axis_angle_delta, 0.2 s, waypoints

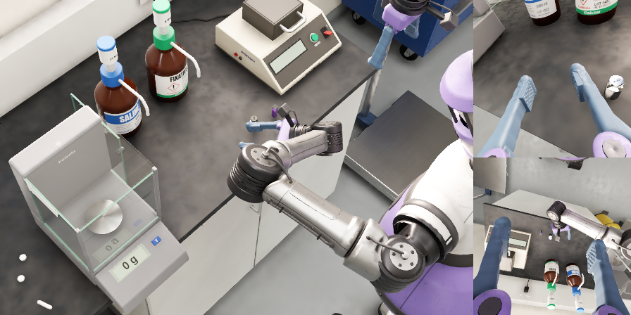R 308 10 510, 0 0 -100, 0 100 0, 100. L 548 145 75, 81 46 -38, 49 -87 -1, 48. Camera -91 896 1541, 36 -40 -85, -71 -70 3

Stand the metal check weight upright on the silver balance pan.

right position: 0.0 0.0 0.0
left position: -0.3 -4.1 -1.0; rotation: -0.06 -0.03 -1.00 8.0
